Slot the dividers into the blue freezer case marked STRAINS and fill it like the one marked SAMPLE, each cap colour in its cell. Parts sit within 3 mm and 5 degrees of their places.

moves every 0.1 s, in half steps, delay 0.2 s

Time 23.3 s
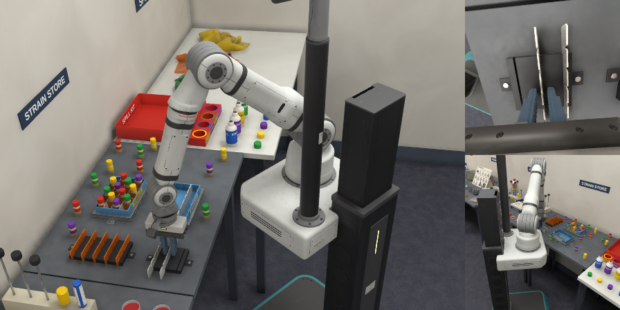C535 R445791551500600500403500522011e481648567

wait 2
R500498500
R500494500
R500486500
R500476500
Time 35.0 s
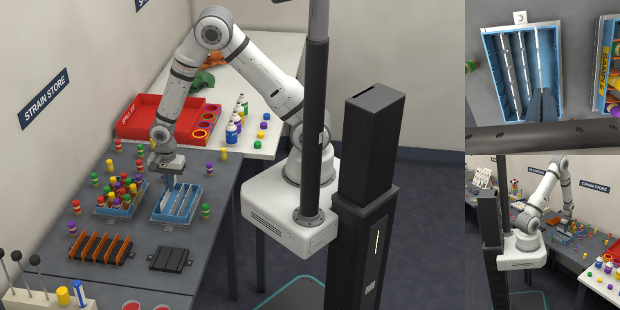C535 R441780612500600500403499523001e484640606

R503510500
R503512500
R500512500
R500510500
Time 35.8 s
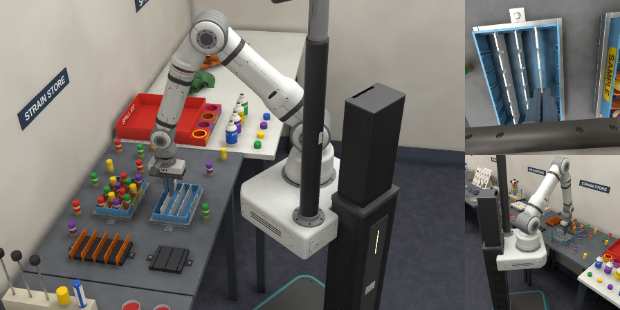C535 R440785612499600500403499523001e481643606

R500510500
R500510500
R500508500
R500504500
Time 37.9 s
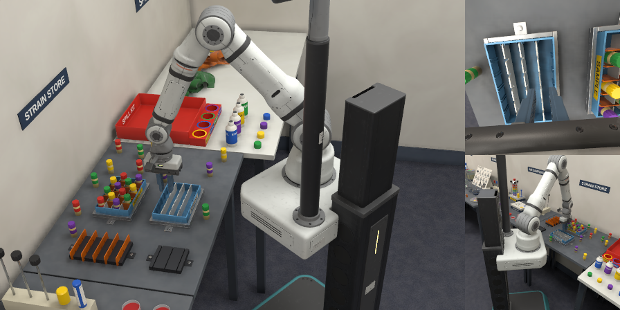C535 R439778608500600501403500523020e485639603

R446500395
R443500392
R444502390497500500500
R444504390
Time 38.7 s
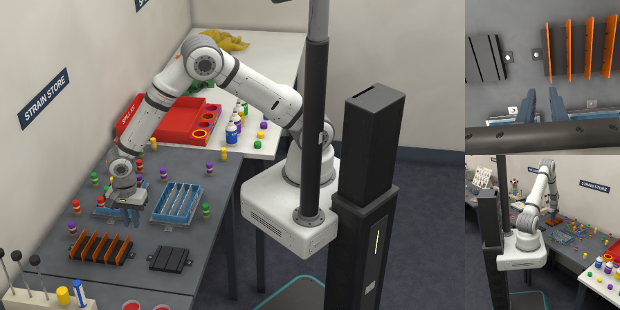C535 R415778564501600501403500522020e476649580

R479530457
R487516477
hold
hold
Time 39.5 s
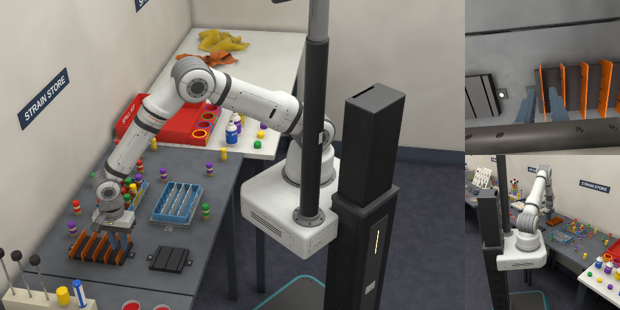C535 R409785552500600500403500522020e470660571

R500520503
R500524503
R500522500
R500514500
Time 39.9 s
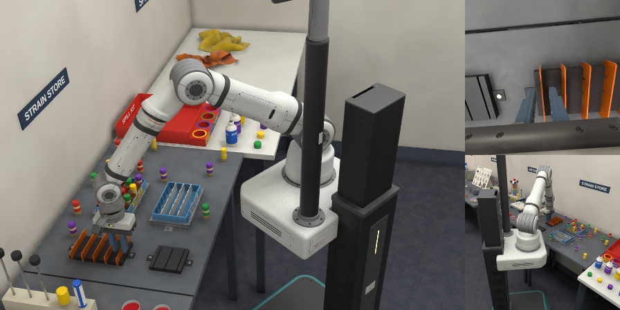C535 R409788552500600500402500522020e469661571

hold
R500502500
hold
hold
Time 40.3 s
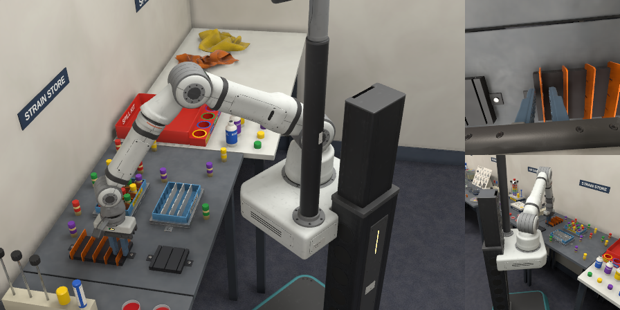C535 R409790552500600500402500522020e468664571

R500498500500500500480
hold
hold
hold
hold
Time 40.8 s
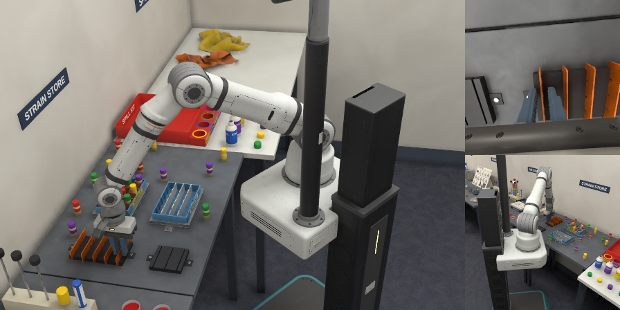C535 R409790552500600500402500522012e468664571

R500500500
hold
R500498500
R500494500
R500484500
R500474500
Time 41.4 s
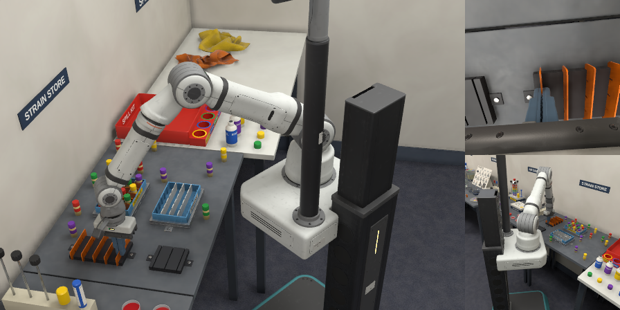C535 R409790552500600500402500522001e468664571

R501456501500502500500
R504442504500504500500
R511446515500514500500
R520460528500528500500
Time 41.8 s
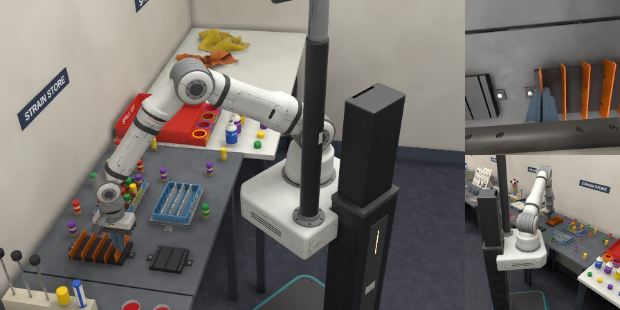C535 R409785552500600500403500522001e470660571

R528478542500544500500
R538492552500556500500
R545498560500564500500
R546500564500566500500
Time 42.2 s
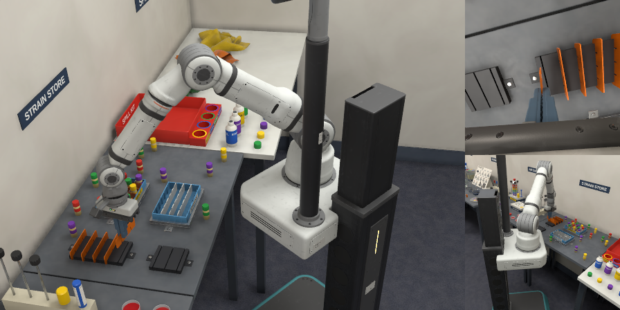C535 R412776557500600500409500540001e475652575

R546500564500566500500
R546500564500568500500
R546498564500568500500
R547498565500568500500
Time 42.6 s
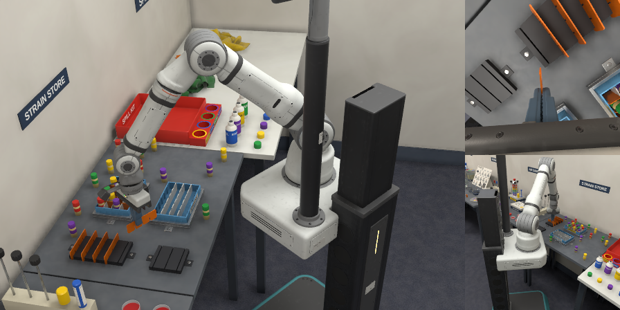C535 R422776570500600500437500578001e479646582

R547500565500568500500
R544500562500566500500
R540502555500558500500
R534502545500550500500
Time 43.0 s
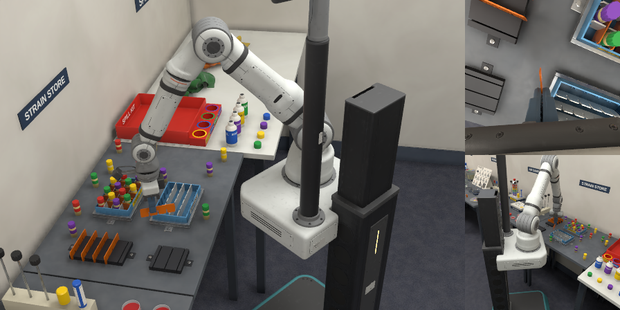C535 R432776584500600500482500598001e483641589

R523508533500536500500
R513512520501520499500
R507510510501508499500
hold
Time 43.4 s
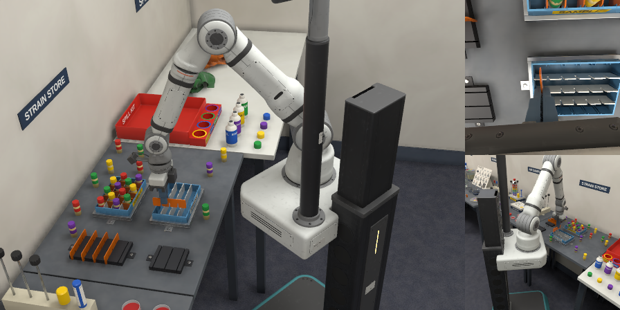C535 R439777593499600500516500599001e486638595

R501500499500500500500
hold
R500500500
R499502501
R498508504500502500500
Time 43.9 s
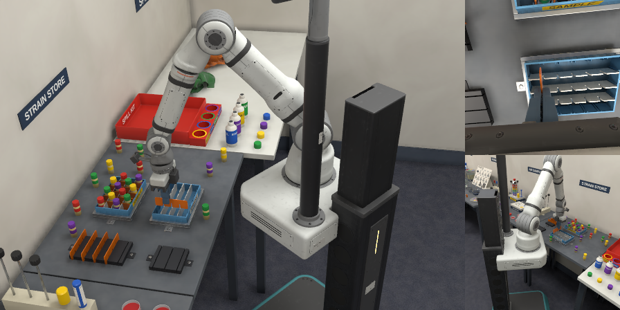C535 R440778594500600500522500597001e485639595

R498510504
R499510501
R500510500
R500512500
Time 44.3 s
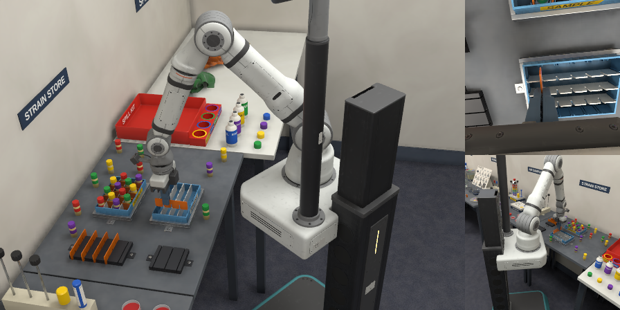C535 R440780595500600500523500597001e484640595

R500512500
R500510500
R501510499
R500510500
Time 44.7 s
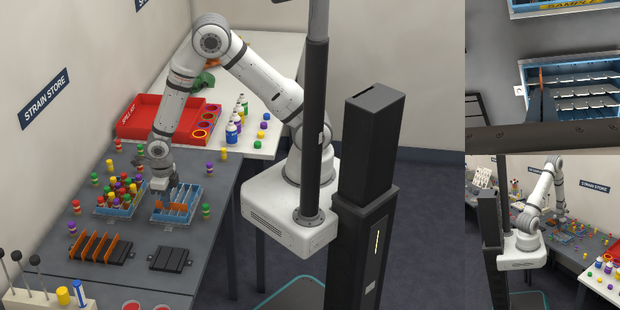C535 R440782595500600500523500597001e482641595

R500512500
R500510500
R500510500
R500510500
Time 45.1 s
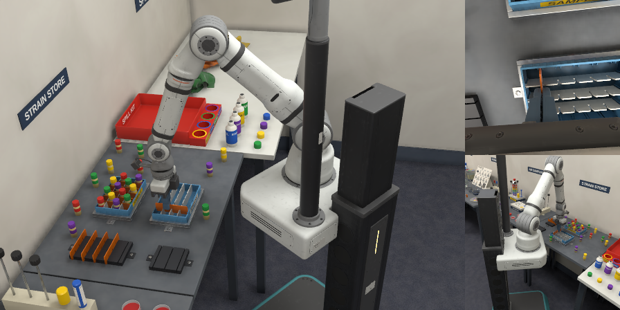C535 R440785595500600500523500597001e481643595

R500512500
R500512500
R500510500
R500510500
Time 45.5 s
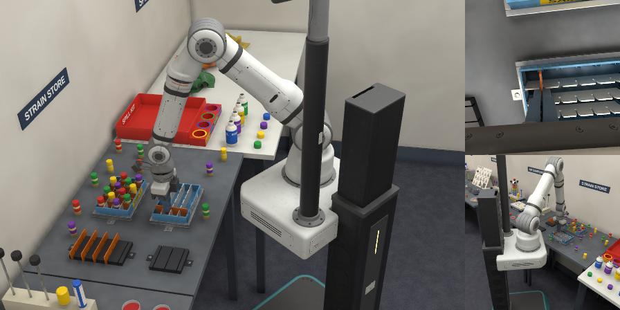C535 R440787595500600500523500597001e479644595

hold
hold
R501502499499500501500
hold
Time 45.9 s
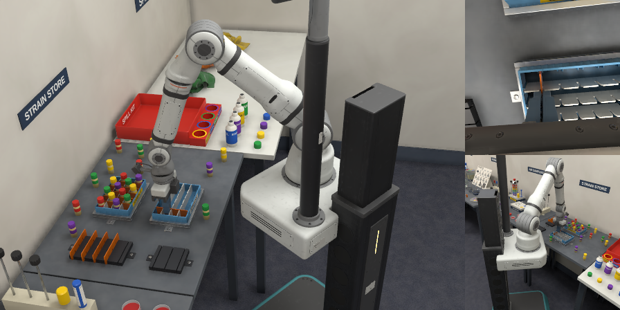C535 R440788595500600500523500597001e478646595

R500502500500500500500
hold
hold
R500502500500500500519
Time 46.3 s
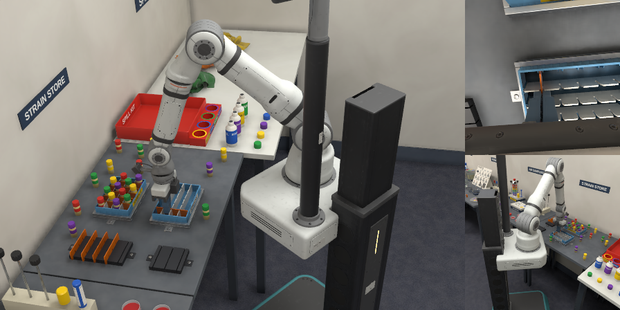C535 R440788595500600500523500597001e478646595

hold
hold
hold
hold
hold
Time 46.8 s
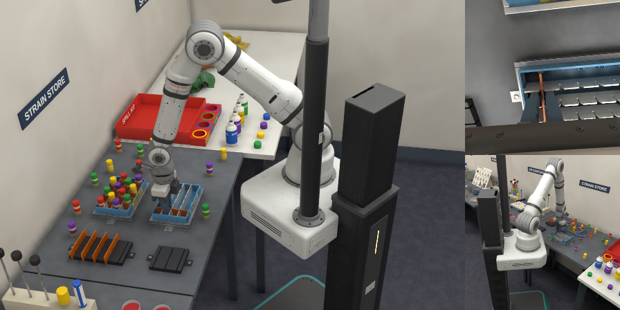C535 R440789595500600500523500597010e478646595

R500496500
R500488500
R500478500
R500468500500498500500
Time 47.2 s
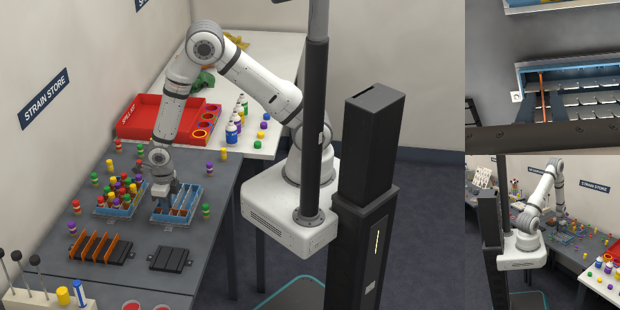C535 R440788595500600500523500597020e478646595

R496462496500496500500
R486472485500486500500
R475488474500472500500
R462498459500456500500
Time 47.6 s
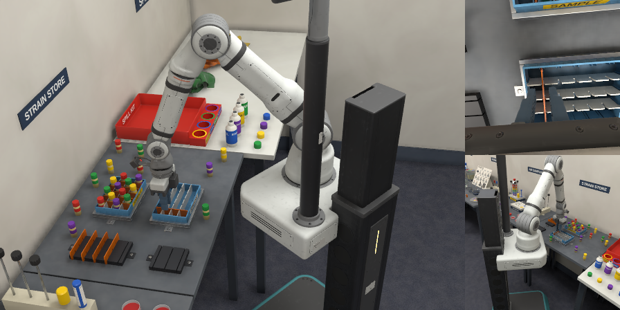C535 R439783595500600500521500598020e482642595

R452500449500444500500
R445500441500438500500
R443500439500434500500
R440500438500432500500
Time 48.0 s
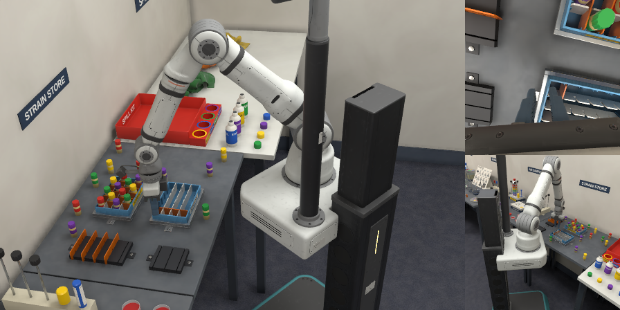C535 R431781585500600500487500599020e480643591

R441500437500432500500
R441500437500432500500
R440498438500432500500
R440500438500434503500
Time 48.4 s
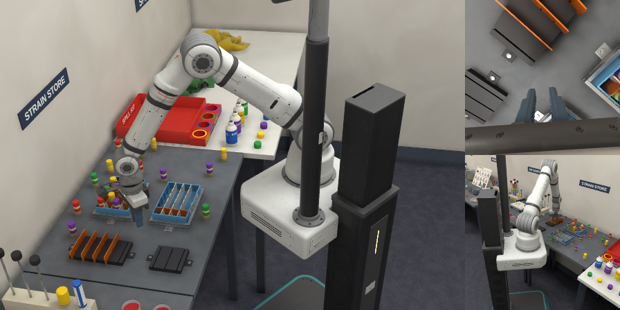C535 R418781572501600500441500581020e475650584

R444500440500436503500
R450506446500442500500
R458510455500450500500
R470516471500466500500
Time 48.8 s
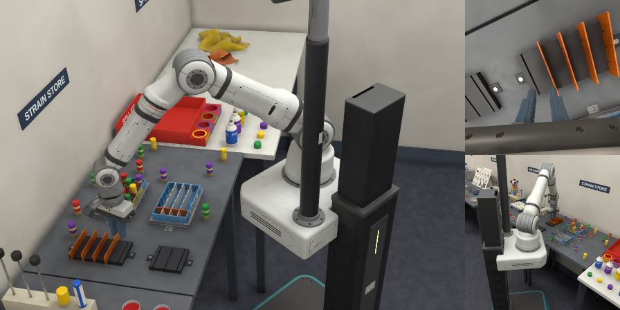C535 R407781561500600500413500550020e471657577

R482516481499478501500
R492510491
hold
hold
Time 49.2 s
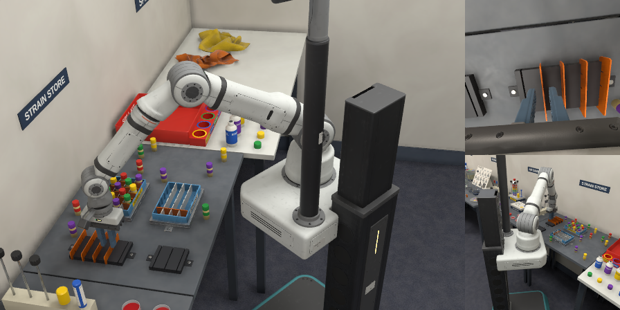C535 R400784554500600500403500523020e467664573

hold
R500506500
R500512500503498500500
R501522499
R501526499
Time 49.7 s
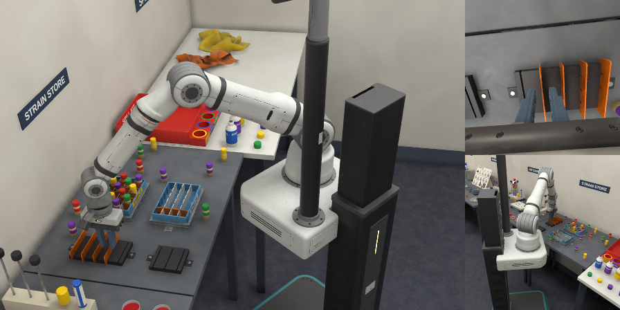C535 R400785554500600499403500523020e466665573

R500524500
R499516501
hold
hold
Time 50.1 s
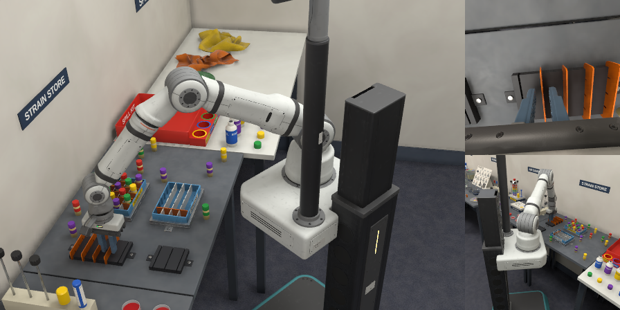C535 R400789554500600501402500522020e465668572

hold
R500500500500500500480
hold
hold
hold
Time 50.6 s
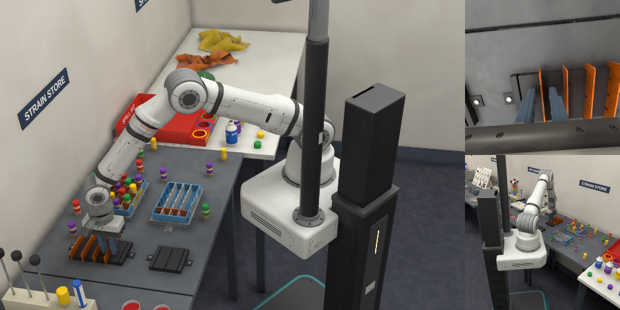C535 R400790554500600501402500522020e465668572

hold
hold
R500498500
R500496500
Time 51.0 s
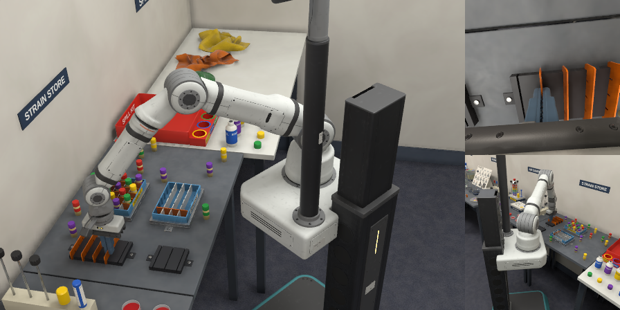C535 R400790554500600501402500522001e465668572

R500488500
R500480500
R501466501
R503448503500502500500
R510442510500510500500
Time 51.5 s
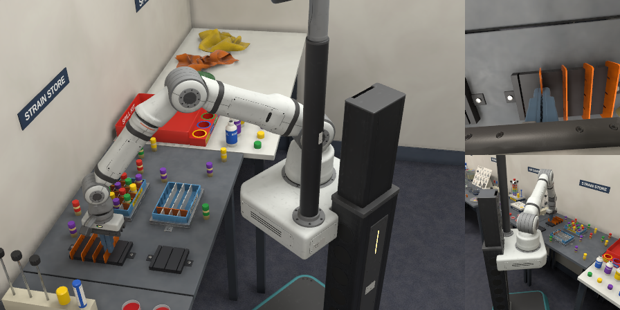C535 R400789554500600501402500522001e465667572

R520450522500522500500
R533468538500536500500
R545486554500550500500
R554496567499560499500
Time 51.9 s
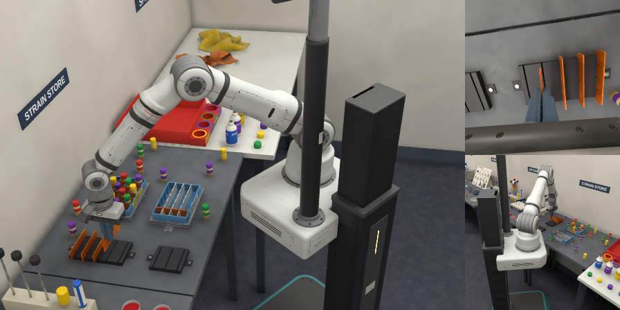C535 R402778556500600501404500530001e470659574

R560500570499564499500
R561500572500568500500
R561500572500568500500
R561498574500568500500
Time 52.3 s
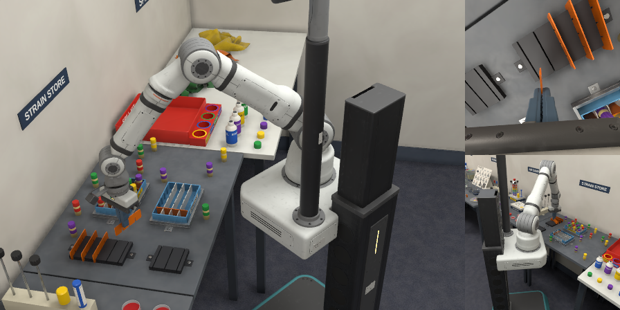C535 R413776569500600500424500565001e475650581

R561498574500568500500
R562500573500568500500
R561500572500568500500
R557500567500562500500
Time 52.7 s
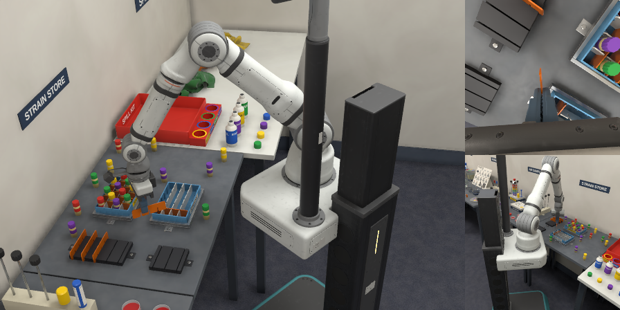C535 R424776582500600500459500591001e481643589

R549502558499554499500
R538506544499542499500
R524510529500528500500
R515510516501514499500
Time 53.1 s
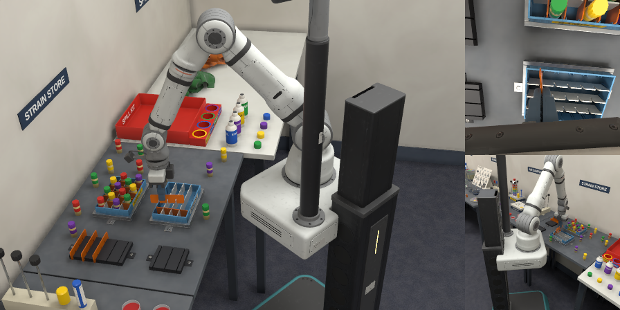C535 R437776596499600500505500600001e485638597

hold
hold
hold
R499502499
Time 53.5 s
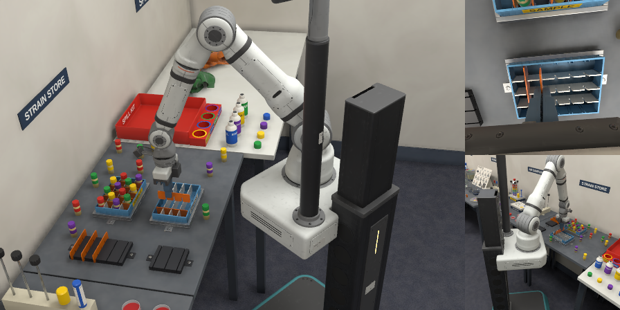C535 R441778602500600500523500597001e486638600

R497506497501500501500
R497510497
R500512500
R500512500
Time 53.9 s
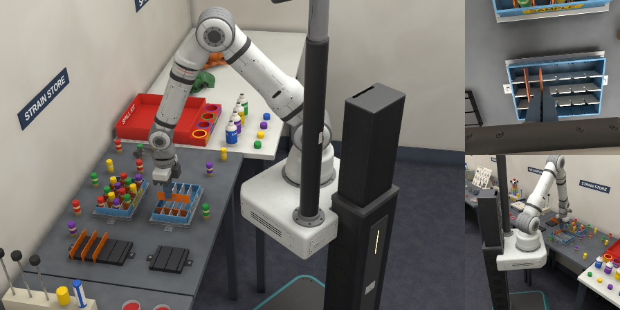C535 R441779602500600500523500597001e485639599

R500510500
R500510500
R500510500
R500510500
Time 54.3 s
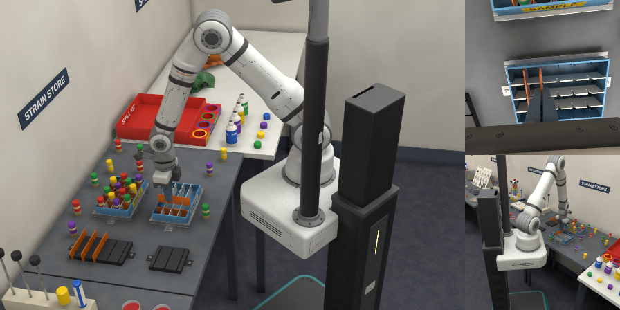C535 R441781602500600500523500597001e483640599

R500510500
R500512500
R500512500
R500510500
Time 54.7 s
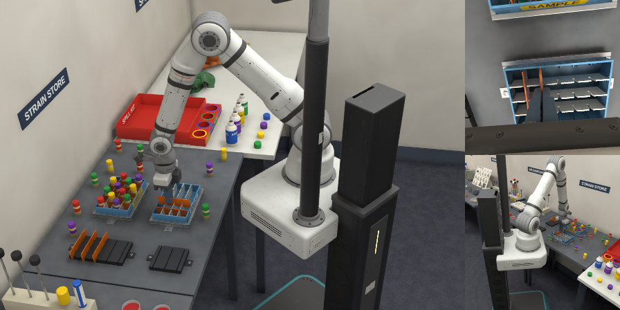C535 R441783602500600501523500597001e482642599

R500510500
R500510500
R500512500
R500510500
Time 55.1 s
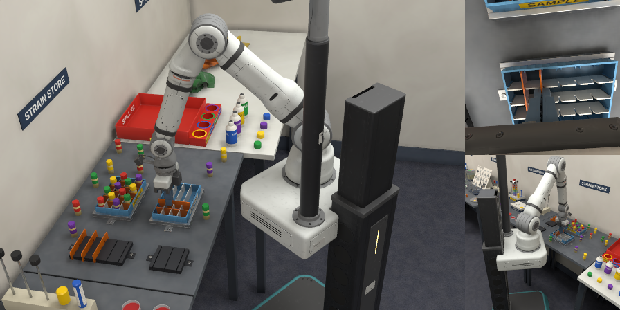C535 R441786602500600501523500597001e480643600

R500510500
R500508500
hold
hold
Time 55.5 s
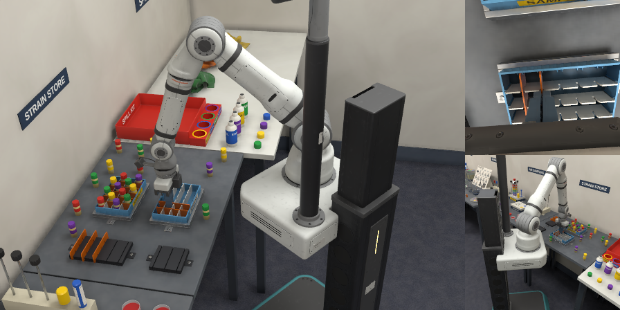C535 R441788602500600501523500597001e479645600

R500502500500500500519
hold
hold
hold
hold
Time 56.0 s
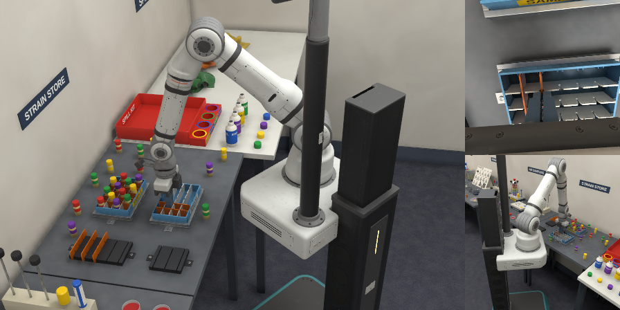C535 R441788602500600500522500597002e478645600

hold
R500494500
R500484500
R501470499
